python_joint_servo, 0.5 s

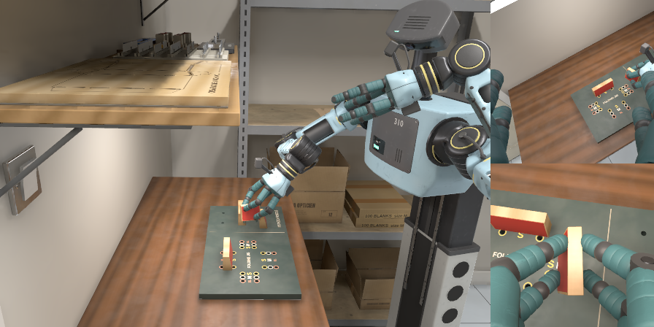R joints 47 29 -65 123 -164 100 -16, 485 -66 117, 67 -3 -74, -7 -100 -3, 7, tips 19 -10 130, 19 13 130, -19 14 131, -19 -17 130. L joints 46 72 15 139 -81 84 -78, 377 213 458, 76 -47 -45, -62 -74 -26, 112, tips 19 66 131, 19 -66 131, -19 -66 131, -19 66 131. Torso joints 770. Base. Camera 782 921 635, -25 -90 -35, -96 26 2
right.servo_j([0.820, 0.499, -1.136, 2.146, -2.864, 1.738, -0.287])
right.gripper.move(0.007)
right.move_thumb(0.019, -0.010, 0.130)
right.move_index(0.019, 0.013, 0.130)
right.move_middle(-0.019, 0.014, 0.131)
right.move_ring(-0.019, -0.017, 0.130)
left.servo_j([0.798, 1.259, 0.261, 2.429, -1.409, 1.464, -1.365])
left.gripper.move(0.112)
left.move_thumb(0.019, 0.066, 0.131)
left.move_index(0.019, -0.066, 0.131)
left.move_middle(-0.019, -0.066, 0.131)
left.move_ring(-0.019, 0.066, 0.131)
torso.move(0.770)
base.move(0.000, 0.000, 0.000)

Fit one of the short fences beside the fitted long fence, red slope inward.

right.servo_j([0.982, 0.405, -1.425, 1.952, -2.876, 1.721, 0.059])
right.gripper.move(0.000)
right.move_thumb(0.019, 0.004, 0.123)
right.move_index(0.019, -0.009, 0.119)
right.move_middle(-0.019, -0.009, 0.119)
right.move_ring(-0.019, 0.007, 0.119)
left.servo_j([0.795, 1.256, 0.265, 2.431, -1.409, 1.465, -1.365])
